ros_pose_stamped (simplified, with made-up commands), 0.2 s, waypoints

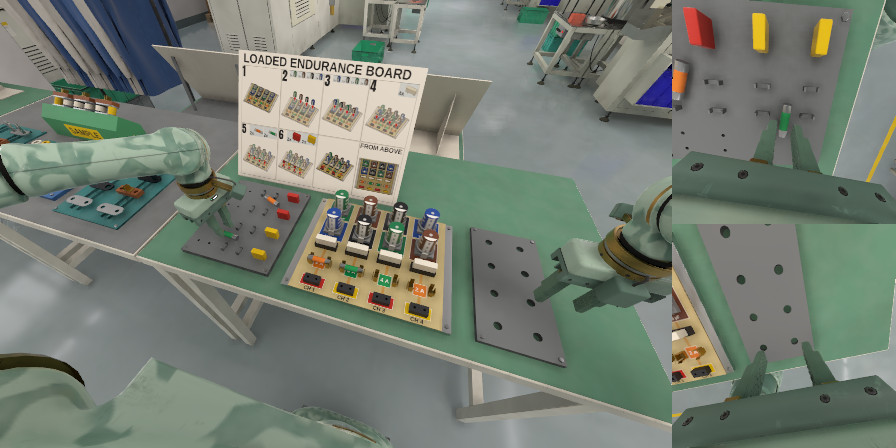R 418 -284 103, 0 0 -100, 0 -100 0, 49. L 426 391 40, 0 0 -100, -99 16 0, 21. Base. Head 17 50. Camera 146 23 495, 62 19 -76, 29 -96 0
right_pose: {position: {x: 0.4181, y: -0.2839, z: 0.1031}, orientation: {x: 1.000, y: -0.002, z: 0.001, w: 0.002}}
right_gripper: {position: 0.0490}
left_pose: {position: {x: 0.4263, y: 0.3911, z: 0.0396}, orientation: {x: -0.647, y: 0.763, z: -0.002, w: 0.002}}
left_gripper: {position: 0.0206}
base: {forward: 0.0000, left: 0.0000, turn_left: 0.000}
head: {pan: 0.299, tilt: 0.867}

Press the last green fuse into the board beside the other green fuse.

right_pose: {position: {x: 0.4181, y: -0.2842, z: 0.1029}, orientation: {x: 1.000, y: -0.002, z: 0.001, w: 0.002}}
left_pose: {position: {x: 0.4258, y: 0.3909, z: 0.0396}, orientation: {x: -0.647, y: 0.762, z: -0.002, w: 0.002}}
base: {forward: 0.0000, left: -0.0002, turn_left: 0.000}
